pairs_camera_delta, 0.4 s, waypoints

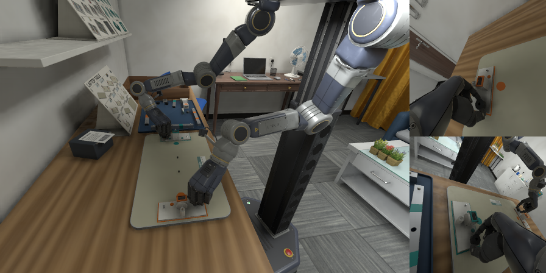R -198 -7 906, -5 86 51, 87 29 -40, 12, tips 15 28 124, 15 66 126, 6 43 74, -10 40 66, -21 39 59. L -17 194 578, -6 86 51, 71 -32 63, 12, tips 15 -27 124, 15 -65 125, 6 -44 74, -10 -41 66, -21 -39 60. Base. Camera 1298, 5 -86 -51

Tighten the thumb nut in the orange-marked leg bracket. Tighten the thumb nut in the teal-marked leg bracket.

R: position x=+0 y=+0 z=+0 rotation rx=-0.1 ry=+1.5 rz=+0.7 grip=-12 thumb thumb_x=+1 thumb_y=+15 thumb_z=-4 index index_x=+2 index_y=-17 index_z=-5 middle middle_x=+0 middle_y=+0 middle_z=-5 ring ring_x=+0 ring_y=+0 ring_z=-5 little little_x=+1 little_y=+1 little_z=-4 | L: position x=+1 y=+1 z=+1 rotation rx=-0.1 ry=+1.6 rz=+0.6 grip=-12 thumb thumb_x=+1 thumb_y=-12 thumb_z=-3 index index_x=+2 index_y=+11 index_z=-3 middle middle_x=+0 middle_y=+0 middle_z=-5 ring ring_x=+0 ring_y=+0 ring_z=-5 little little_x=+1 little_y=+0 little_z=-5 | base forward=+0 left=+0 turn_left=+0.0
